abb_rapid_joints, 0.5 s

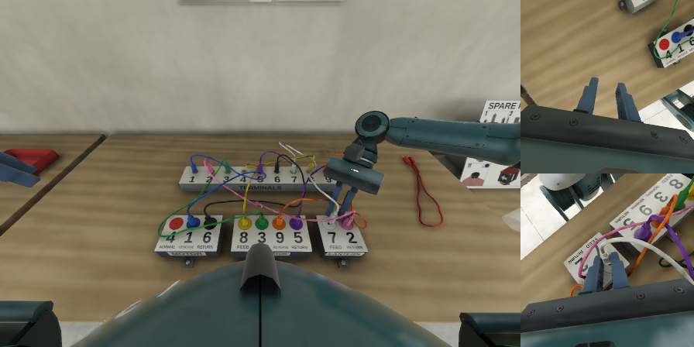R joints 96 53 -107 105 135 -86 -105, 325 -173 78, -60 36 -71, 51 86 0, 14. L joints 106 100 -78 118 108 -98 -20, 326 420 209, 25 -22 -94, -67 -74 0, 30. Torso joints 353. Base. Head 0 46. Camera 110 0 432, 70 0 -72, 0 -100 0
T_ROB_R: MoveAbsJ [95.8,52.8,-107.2,104.5,134.8,-86.1,-104.8], vmax, fine, tool0;
T_ROB_R: g_MoveTo 13.5;
T_ROB_L: MoveAbsJ [106.5,100.1,-78.5,117.7,108.1,-97.8,-20.2], vmax, fine, tool0;
T_ROB_L: g_MoveTo 29.5;
Set_torso [353.0];
Set_base [0.0,0.0,0.0];
Set_head [0.0,45.7];

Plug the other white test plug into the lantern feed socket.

T_ROB_R: MoveAbsJ [95.0,52.6,-107.3,104.4,134.3,-85.6,-105.1], vmax, fine, tool0;
T_ROB_R: g_MoveTo 0.0;
Set_base [-0.2,0.0,0.0];
Set_head [0.1,45.7];
